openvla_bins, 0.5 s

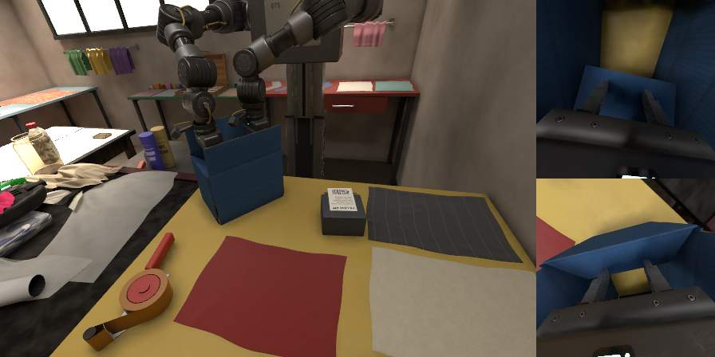R -178 -42 822, 9 83 55, -50 -44 75, 60. L -36 -97 882, 7 83 55, -50 -45 75, 60. Base. Camera 1366, -8 -84 -54

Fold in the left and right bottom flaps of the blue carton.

128 130 128 128 128 128 139 129 129 129 128 128 128 139 128 128 128
